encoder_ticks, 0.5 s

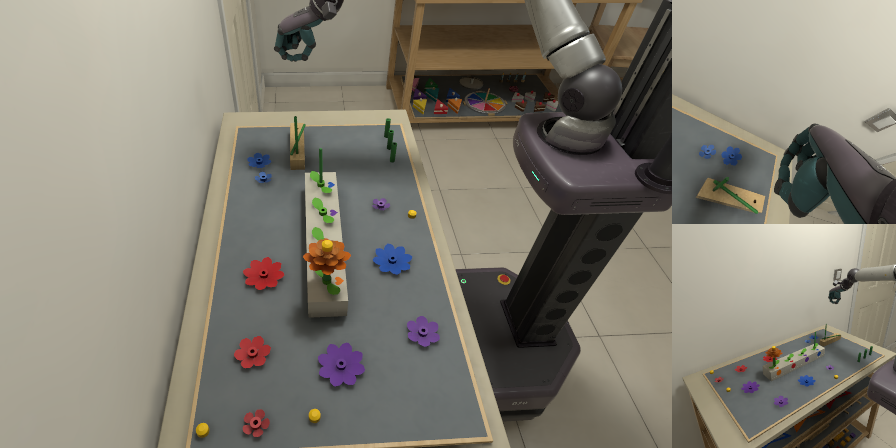R joints 60 53 61 73 126 -37 -167, 673 -263 286, 8 -1 -100, 98 -17 8, 0, tips 18 39 105, 19 51 107, 7 45 62, -10 43 56, -22 42 51. Torso joints 727. Base. Camera 646 812 819, -6 -69 -72, -100 6 2
2735,2648,2737,2880,3484,1625,146,0,18,39,105,19,51,107,7,45,62,-10,43,56,-22,42,51,727,0,0,2048

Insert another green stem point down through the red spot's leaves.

2704,2624,2684,2912,3454,1657,249,7,18,30,108,18,63,107,7,43,73,-10,41,62,-22,40,56,727,0,0,2048
